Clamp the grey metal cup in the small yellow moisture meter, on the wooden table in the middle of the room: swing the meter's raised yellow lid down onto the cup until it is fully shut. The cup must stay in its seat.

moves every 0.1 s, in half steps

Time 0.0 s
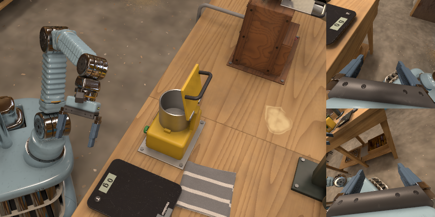C550 R326751366580558485464527411094e289728453 L448744419481567429404502528094e417733522

R500498500 L501498502
R500492500 L501492502
R501480502e500482500 L500480500e500482500
R501462502e501464502 L498462501e500464500
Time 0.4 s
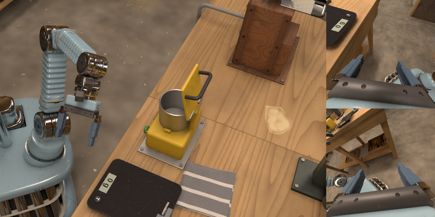C550 R326748366580558485464527411094e289727453 L448742419481568429404502528094e417732522

R499448503e500452500 L498448501e500452500
R498442501e499454498 L501442502e501452497
R500444500e499456498 L501444502e501454497
R501450502e500456500 L501450502e500456500
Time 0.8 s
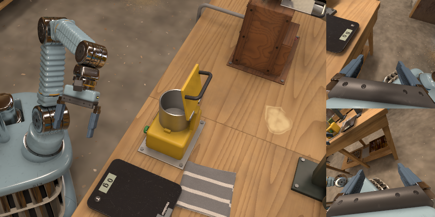C550 R326738366580558485463527411094e289718453 L448732419481568429404502528094e417722521

R501456502e501456502 L498456501e500456500
R499458503e501456502 L500458500e499456503
R500466500e501456502 L500466500e498458505
R500482500e501472502 Le498474505
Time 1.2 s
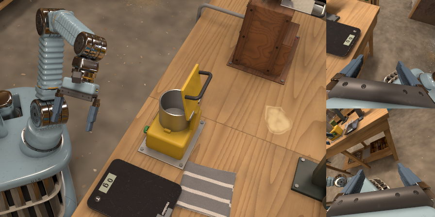C550 R326730366580558485464527411094e289709453 L448724419481568429404502528094e417714522

hold
hold
hold
hold
